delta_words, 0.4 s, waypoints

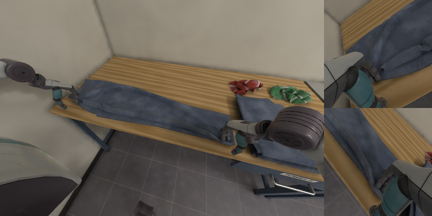R 310 485 191, 2 97 -26, -9 26 96, 50, tips 21 23 153, 30 93 154, 6 93 155. L -555 481 441, -7 97 -25, -25 -26 -93, 50, tips 22 -22 153, 30 -93 155, 6 -93 154. Base. Head 25 50. Camera 1319, 0 77 64, 100 0 0

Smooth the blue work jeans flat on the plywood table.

R right 1 down 1 away 3 close 1t500500500i500499501m500500500 L tipaway 0 open 1t500500499i500500499m500500500 B500500500
